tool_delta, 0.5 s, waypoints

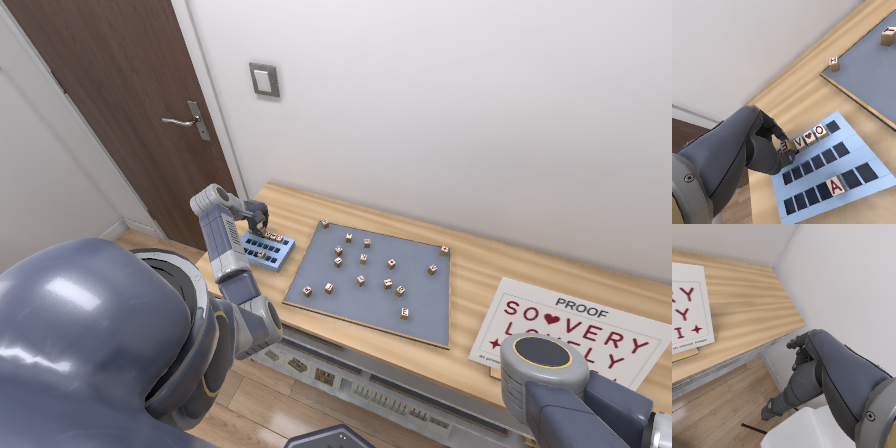R 537 444 -61, 0 100 0, 98 0 19, 72, tips 15 -12 123, 15 106 124, 6 44 75, -10 40 66, -22 39 60. L -232 641 569, 0 100 0, -36 0 -93, 5, tips 15 -34 124, 15 -63 125, 7 -44 64, -10 -42 58, -21 -41 52. Base. Head 32 47. Camera 701, 0 73 68, 100 0 0

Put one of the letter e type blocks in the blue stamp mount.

R500501501500500500499t500500500i500500500m500500500r500500500l500501501 L500500512500500500495t501493498i501507498m500500500r501501501l501500500 B500500500
